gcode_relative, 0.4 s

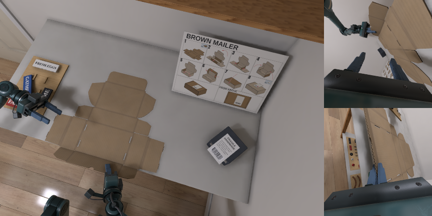R 460 -139 827, 61 57 -56, 65 5 76, 3. L 565 143 919, -14 -96 -25, 74 7 -67, 70. Base. Camera 451 -385 1792, 33 12 -93, 36 -93 0

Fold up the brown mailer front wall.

T1 G91 G1 X-12.7 Y0.4 Z7.0 A-0.6 B12.4 C-0.2 S0.0
T2 G91 G1 X-0.2 Y-0.1 Z1.1
